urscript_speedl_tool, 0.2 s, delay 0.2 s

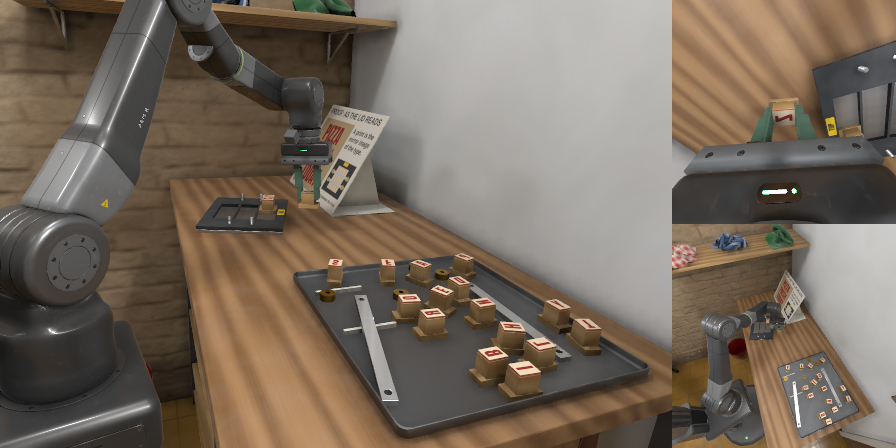R -51 272 1067, 7 100 -1, -98 7 21, 29. Base. Camera 365, 1 31 95, 100 -5 0

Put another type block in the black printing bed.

speedl(in_tool([-0.142, 0.188, -0.011, 0.00, 0.02, -0.44]), a=5)
rq_move(255)
set_base([0.000, 0.000, 0.00])
